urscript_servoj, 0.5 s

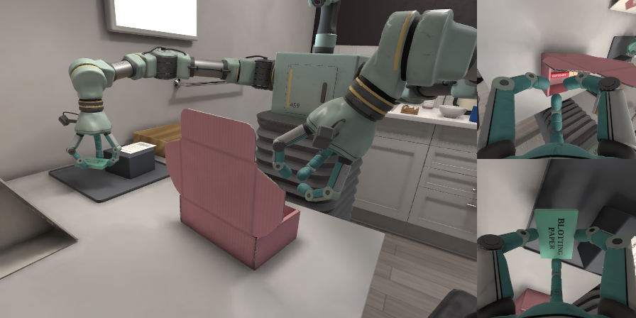R joints 96 41 -107 57 -108 97 -14, 615 -396 78, 1 0 -100, -100 2 -1, 59, tips 0 -39 141, 32 19 140, -31 18 140. L joints 101 44 -95 76 -85 89 -53, 591 207 199, 7 -51 -86, 53 -71 46, 24, tips 0 20 133, 18 -10 133, -17 -10 133. Torso joints 325. Base. Camera 978 379 381, -76 -56 -34, -61 79 5
servoj([1.6818, 0.7188, -1.8740, 0.9951, -1.8928, 1.6956, -0.2473]) # right
rq_move(149) # right
set_thumb([0.000, -0.039, 0.141]) # right
set_index([0.032, 0.019, 0.140]) # right
set_middle([-0.031, 0.018, 0.140]) # right
servoj([1.7624, 0.7682, -1.6595, 1.3326, -1.4885, 1.5530, -0.9290]) # left
rq_move(211) # left
set_thumb([0.000, 0.020, 0.133]) # left
set_index([0.018, -0.010, 0.133]) # left
set_middle([-0.017, -0.010, 0.133]) # left
set_torso([0.325])
set_base([0.000, 0.000, 0.0000])

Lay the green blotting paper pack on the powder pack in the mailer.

servoj([1.7476, 0.7134, -1.8929, 0.9873, -1.8949, 1.7668, -0.2870]) # right
rq_move(175) # right
set_thumb([0.000, -0.030, 0.139]) # right
set_index([0.022, 0.012, 0.137]) # right
set_middle([-0.022, 0.013, 0.138]) # right
servoj([1.7621, 0.7680, -1.6595, 1.3315, -1.4885, 1.5530, -0.9296]) # left
set_thumb([0.000, 0.019, 0.132]) # left
set_middle([-0.018, -0.010, 0.133]) # left
set_base([0.000, 0.000, -0.0001])
